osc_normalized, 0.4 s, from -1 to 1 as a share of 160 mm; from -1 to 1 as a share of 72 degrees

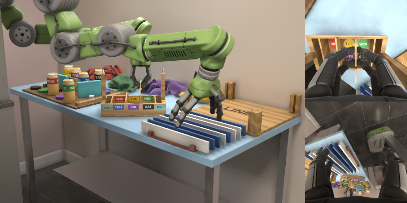R 289 -607 156, 11 33 -94, -95 31 0, 126, tips 18 -74 147, 18 74 147, -18 74 147, -18 -74 147. L 569 -69 122, 5 7 -100, 71 -70 -1, 0, tips 18 6 147, 18 -9 146, -18 -8 146, -18 7 146. Base. Camera -622 -1323 532, 68 68 -27, 70 -71 0

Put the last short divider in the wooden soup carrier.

[0.000, 0.000, 0.000, 0.000, 0.000, 0.000, -1.00, 0.000, 0.000, 0.000, 0.000, 0.000, 0.000, 0.000, 0.000, 0.000, 0.000, 0.000, 0.000, 0.022, 0.015, -0.035, -0.029, 0.028, 0.000, 1.00, 0.000, 0.000, 0.000, 0.000, 0.000, 0.000, 0.000, 0.000, 0.000, 0.000, 0.000, 0.000, 0.000, 0.000, 0.000]
